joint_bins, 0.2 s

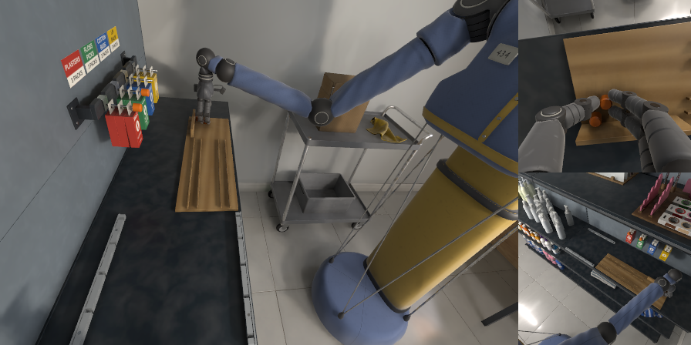R joints 35 16 17 70 6 -108 -103, 876 -607 33, 0 0 -100, 29 96 0, 14, tips 0 -20 176, 15 15 178, -15 18 178. Torso joints 939. Base. Camera 974 444 583, -29 -73 -63, -96 25 14

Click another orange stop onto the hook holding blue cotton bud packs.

128 128 128 128 128 128 128 0 128 130 127 128 126 127 128 126 127 128 128 128 128
